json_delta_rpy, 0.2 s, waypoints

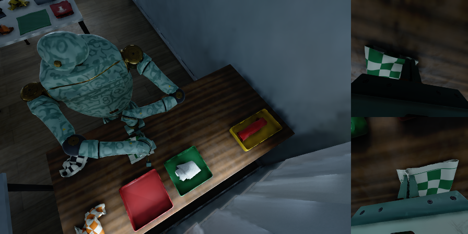R 486 75 33, -13 0 -99, 0 -100 0, 3. L 356 78 33, 12 0 -99, -1 100 0, 2. Base. Camera 763 118 1005, -37 21 -91, 50 87 0

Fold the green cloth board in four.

{"right": {"position": {"x": 1.6, "y": -2.7, "z": -5.6}, "rotation": {"roll": 0.0, "pitch": -0.2, "yaw": 0.0}, "grip": 0.00}, "left": {"position": {"x": -1.0, "y": -4.0, "z": -6.0}, "rotation": {"roll": 0.0, "pitch": 0.3, "yaw": 0.0}, "grip": 0.00}, "base": {"forward": 0.1, "left": -0.1, "turn_left": 0.0}}
